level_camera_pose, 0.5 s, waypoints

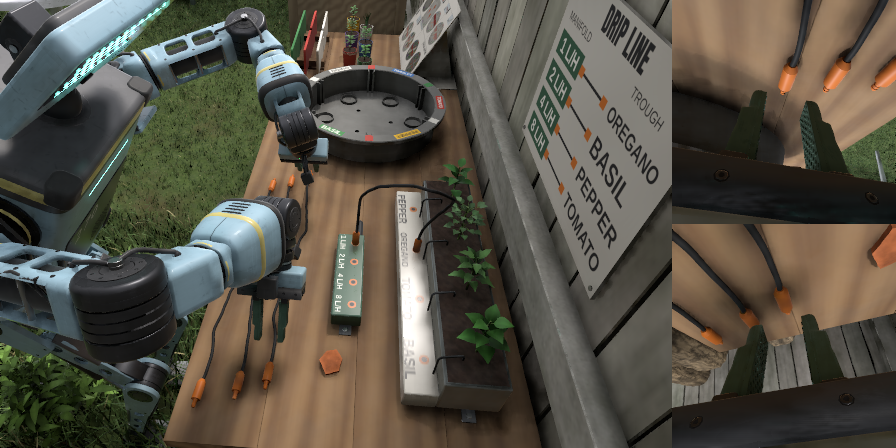R -105 699 423, -6 81 -59, 99 -1 -11, 30. L -58 699 903, 6 87 50, -100 1 9, 30. Base. Camera 771, 1 71 71, 100 -2 0
R474675356494581441599499489030 L485675476506587550400501509030 B500500500

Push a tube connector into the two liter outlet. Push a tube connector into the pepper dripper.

R473688347494579439600500491030 L485689483505585553400500509030
